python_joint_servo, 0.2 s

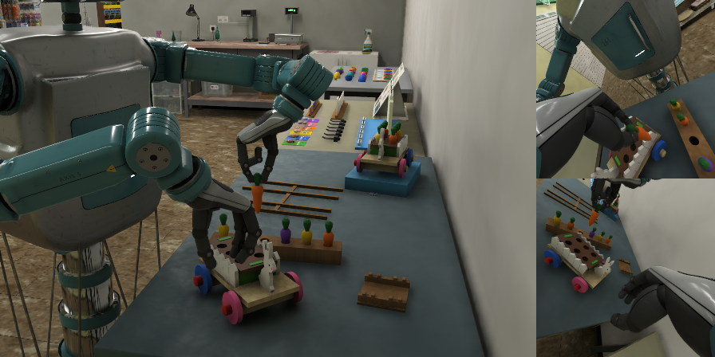R joints 66 43 -49 86 86 -76 -31, 540 -210 1042, 0 1 -100, 45 90 0, 30, tips 15 25 124, 24 69 125, 6 69 125. L joints 87 26 -78 81 118 -94 -83, 429 85 1065, 0 0 -100, 77 64 0, 5, tips 15 -31 124, 16 -58 126, 7 -45 64. Torso joints 363. Base. Camera 930 -806 1403, -45 84 -32, 88 47 0
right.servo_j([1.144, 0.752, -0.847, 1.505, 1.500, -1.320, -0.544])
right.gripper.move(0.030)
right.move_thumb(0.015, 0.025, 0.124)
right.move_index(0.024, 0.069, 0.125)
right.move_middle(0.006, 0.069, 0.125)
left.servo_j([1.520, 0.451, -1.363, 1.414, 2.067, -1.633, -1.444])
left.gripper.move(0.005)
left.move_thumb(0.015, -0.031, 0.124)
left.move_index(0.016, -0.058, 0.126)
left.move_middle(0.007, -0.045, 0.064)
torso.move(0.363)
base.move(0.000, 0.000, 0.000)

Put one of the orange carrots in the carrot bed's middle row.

right.move_thumb(0.016, 0.024, 0.125)
left.servo_j([1.521, 0.303, -1.382, 1.273, 2.038, -1.572, -1.403])
left.gripper.move(0.000)
left.move_thumb(0.016, -0.042, 0.121)
left.move_index(0.018, -0.048, 0.122)
left.move_middle(0.007, -0.045, 0.063)
